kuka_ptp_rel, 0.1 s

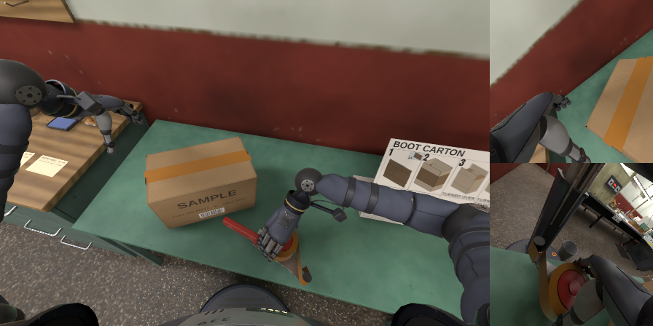R joints 47 43 -79 109 91 -74 -82, 310 -110 837, 0 0 -100, -77 64 0, 96, tips 15 -15 122, 22 110 123, 4 104 126, -12 100 122, -28 100 105. L joints 35 54 -10 119 60 -94 18, 503 315 1103, 0 0 -100, -97 24 0, 96, tips 15 12 123, 21 -105 124, 4 -106 125, -13 -107 122, -28 -105 102. Torso joints 758. Base. Head 0 52. Camera 125 0 1462, 62 0 -79, 0 -100 0

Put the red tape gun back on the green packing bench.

R: PTP_REL {A1 0.03, A2 0.11, A3 0.05, A4 0.21, A5 0.03, A6 -0.04, A7 0.11}
R: GRIP(91.8)
L: PTP_REL {A1 -0.02, A2 0.02, A3 0.02, A4 0.06, A5 0.01, A6 -0.02, A7 0.04}
